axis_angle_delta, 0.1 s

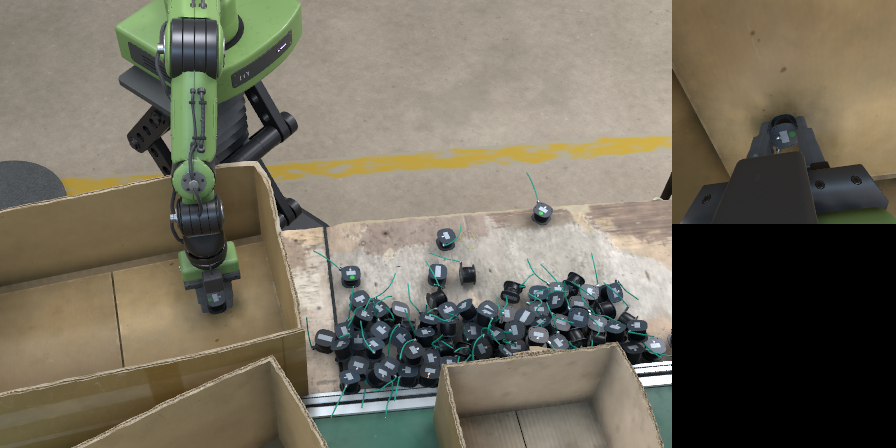R 348 -340 799, 4 -3 -100, -59 -81 0, 33. Camera 1098 -913 2148, -40 48 -78, 77 63 0

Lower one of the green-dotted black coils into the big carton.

position: 0.0 0.0 -0.1; rotation: 0.85 0.52 0.00 0.5; gripper: 6.0
